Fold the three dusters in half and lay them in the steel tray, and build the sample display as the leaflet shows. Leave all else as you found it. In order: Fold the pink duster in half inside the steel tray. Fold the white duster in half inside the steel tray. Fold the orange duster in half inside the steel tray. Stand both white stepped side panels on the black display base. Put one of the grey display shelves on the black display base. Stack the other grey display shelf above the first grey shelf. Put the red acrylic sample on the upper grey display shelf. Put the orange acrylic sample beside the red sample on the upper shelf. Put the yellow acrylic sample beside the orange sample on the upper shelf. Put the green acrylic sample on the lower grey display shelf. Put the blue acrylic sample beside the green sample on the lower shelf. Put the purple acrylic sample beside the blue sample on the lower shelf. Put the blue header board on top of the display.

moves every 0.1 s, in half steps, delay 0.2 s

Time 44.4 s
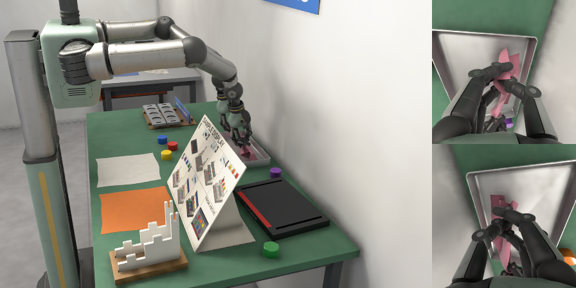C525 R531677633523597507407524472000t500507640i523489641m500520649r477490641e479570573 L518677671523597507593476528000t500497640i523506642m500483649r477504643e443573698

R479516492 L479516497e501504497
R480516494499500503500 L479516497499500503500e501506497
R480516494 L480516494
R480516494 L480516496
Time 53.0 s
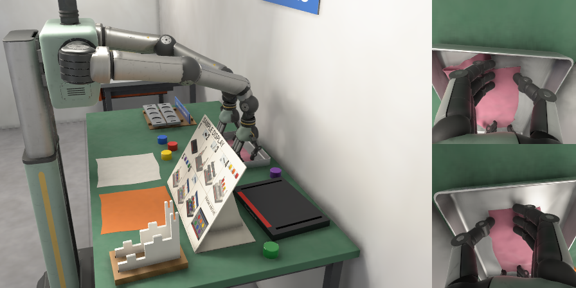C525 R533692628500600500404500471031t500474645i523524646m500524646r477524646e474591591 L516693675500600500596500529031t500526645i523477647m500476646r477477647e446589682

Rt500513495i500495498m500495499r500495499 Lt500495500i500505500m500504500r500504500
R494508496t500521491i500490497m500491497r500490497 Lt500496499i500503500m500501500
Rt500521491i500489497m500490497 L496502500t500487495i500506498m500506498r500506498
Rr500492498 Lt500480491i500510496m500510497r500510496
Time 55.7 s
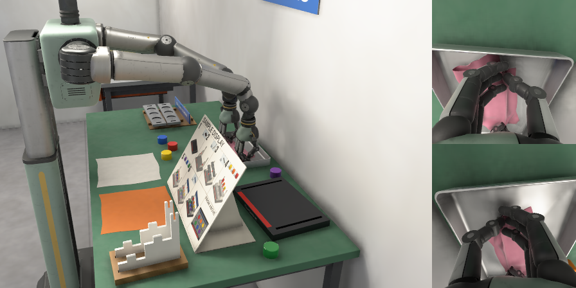C525 R534692629500600500404500471000t500494643i523499642m500510645r477500642e474590591 L516693675500600500596500529000t500507643i523500642m500490645r477500642e446589682

Rm500487496
R491502495 L494498501t500482490
R491498495r500498499 L494494501
R491492495501500497500i500499500m500486495 L494486501502500499500
R491482495t500511494r500497500 L494478501501500497500i500501500
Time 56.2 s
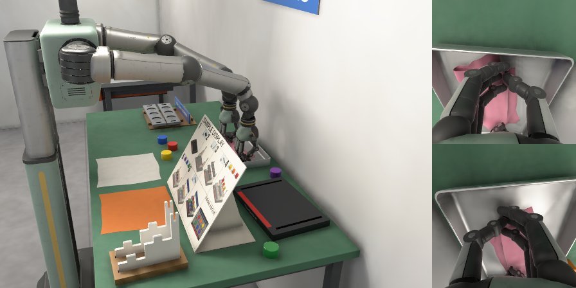C525 R533692628500600500404500471000t500498641i523498641m500511646r477500642e474590590 L516693675500600500596500529000t500506643i523501642m500489646r477501642e446589683

R490474493501500497500m500486495 L491472500500500496500m500515495r500503500
R489472496500500496500i500499500m500485494r500498500 L491470500500500496500r500502500
R490474498500500496500i500498500 L491472500501500497500t500490494i500501500m500518493r500502500e497492512
R490474498501500497500t500508495m500483493r500498499 L493474499501500497500t500492496i500502500
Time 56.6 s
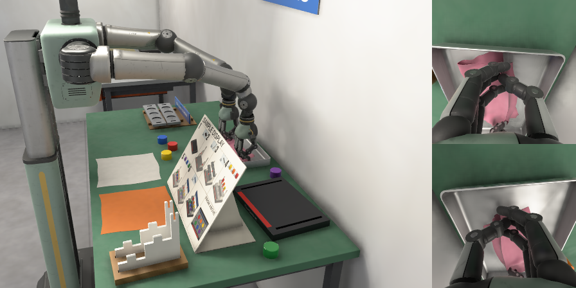C525 R533688628502600501404502471000t500503638i523497641m500512648r477497642e477586585 L516689675502600500596498529000t500498639i523502642m500486648r477502642e446584687

R492478497501500497500 L493480499501500497500t500492496
Lr500501500
Rt500509495 Lt500491495m500519492
Rt500506498i500501501m500485494r500502501 Lr500502499
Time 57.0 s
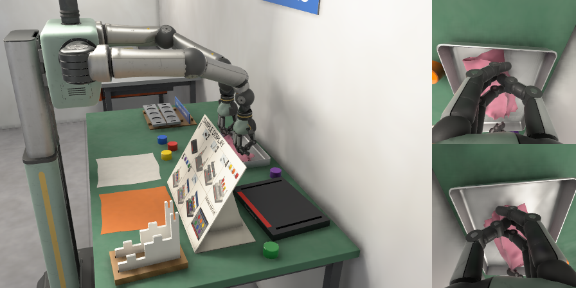C525 R532684628505600501404505471000t500503638i523495641m500512648r477496641e478581579 L515684674505600501596495528000t500497639i523503642m500486648r477504642e445581692

Rt500501500i500504502m500488496r500504502 Li500501499m500520492
Rt500494501i500509503m500493497r500509503 Lt500491495
Rt500481504i500521505m500506499r500520505 Lr500501500
Rt500469505i500524504m500517500r500524504
Rt500473504i500526502m500515500r500525502
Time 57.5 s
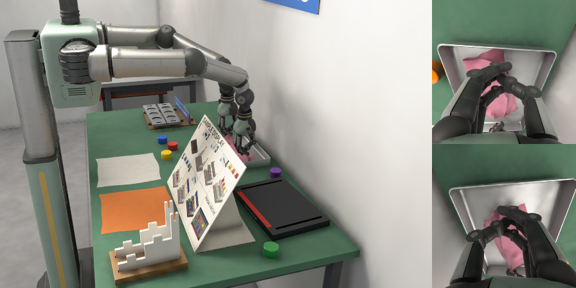C525 R532684628505600501404505471000t500502640i523499643m500512648r477499643e478581579 L515684675505600501596495528000t500496639i523504641m500486649r477505641e445581692

Rt500478502i500516500m500515500
Ri500510500m500507499r500510500
Lt500490494
Rt500497500
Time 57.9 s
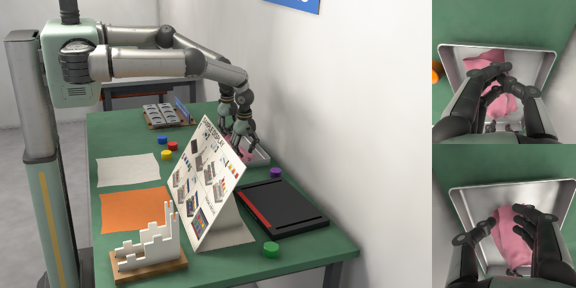C525 R532684628505600501404505471030t500477644i523523647m500525648r477523647e478581579 L515684675505600501596495528000t500496639i523504641m500486649r477506641e445581692

Rt500499500
Rt500500501 Li500501500
Lm500521491
Rt500501500m500499500
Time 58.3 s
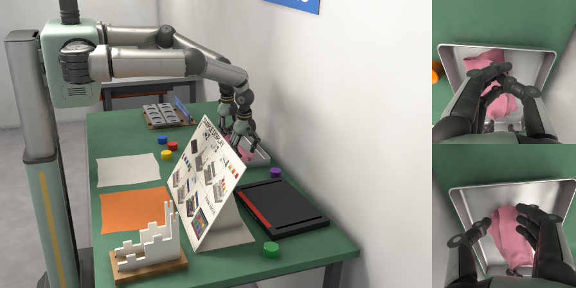C525 R532684628505600501404505471044t500468645i523529647m500530647r477529647e478581579 L515684675505600501596495529000t500496639i523504641m500486649r477506641e445581692

Lr500501500
hold
hold
hold
